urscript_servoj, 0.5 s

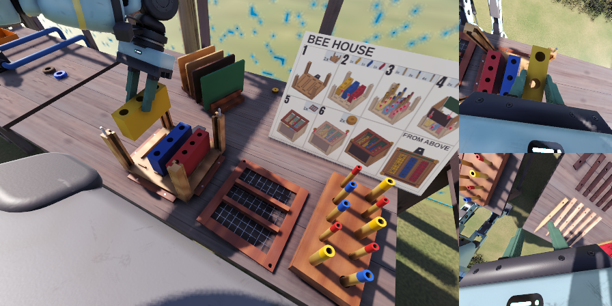R joints 152 65 -97 105 -70 109 -2, 440 -368 302, 0 0 -100, 70 -72 0, 48. L joints 151 54 -130 90 122 -110 31, 423 402 185, -57 5 -82, -2 100 7, 36. Torso joints 383. Base. Head 29 52. Camera 189 36 479, 55 30 -78, 48 -88 0
servoj([2.6603, 1.1399, -1.6977, 1.8382, -1.2157, 1.8945, -0.0293]) # right
rq_move(143) # right
servoj([2.6326, 0.9424, -2.2609, 1.5740, 2.1320, -1.9197, 0.5398]) # left
rq_move(172) # left
set_torso([0.383])
set_base([0.000, 0.000, 0.0000])
set_head([0.5002, 0.8989])

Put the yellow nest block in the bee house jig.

servoj([2.6577, 1.1413, -1.6993, 1.8399, -1.2171, 1.8924, -0.0297]) # right
servoj([2.4751, 0.9317, -2.2942, 1.5740, 2.0615, -1.7509, 0.5165]) # left
rq_move(195) # left
set_torso([0.384])
set_base([0.000, 0.000, -0.0002])
